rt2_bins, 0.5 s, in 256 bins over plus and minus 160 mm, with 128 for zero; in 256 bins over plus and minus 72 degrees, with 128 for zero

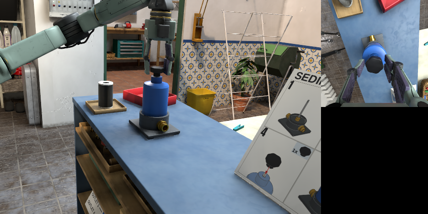R 691 -291 207, 0 0 -100, 89 -46 0, 52. Base. Camera 77 -919 371, 68 66 -32, 71 -70 7

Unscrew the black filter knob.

0 128 128 128 128 128 26 144 128 128 128
